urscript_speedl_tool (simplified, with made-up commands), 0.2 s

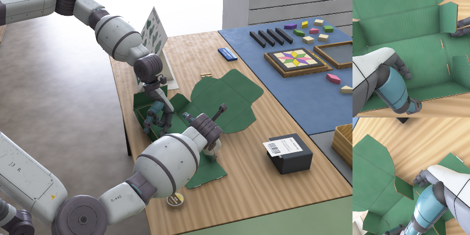R 48 849 1104, -38 29 88, 50 87 -7, 119, tips 22 -24 146, 30 140 147, 6 140 149. L -112 899 1186, -33 75 -57, -62 -63 -47, 41, tips 21 -13 153, 21 -94 154, 9 -54 93. Base. Camera 941, -2 58 82, 100 4 0

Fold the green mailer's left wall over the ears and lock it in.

right: speedl(in_tool([0.071, -0.022, -0.017, 0.09, 0.00, 0.01]), a=5)
right: rq_move(0)
right: set_thumb([0.000, 0.000, 0.000])
right: set_index([0.000, 0.000, 0.000])
right: set_middle([0.000, 0.000, 0.000])
left: speedl(in_tool([-0.006, -0.017, 0.021, 0.00, 0.00, 0.00]), a=5)
left: rq_move(173)
left: set_thumb([0.001, -0.006, 0.000])
left: set_index([0.002, -0.008, -0.003])
left: set_middle([0.000, 0.000, 0.000])
set_base([0.000, 0.000, 0.00])
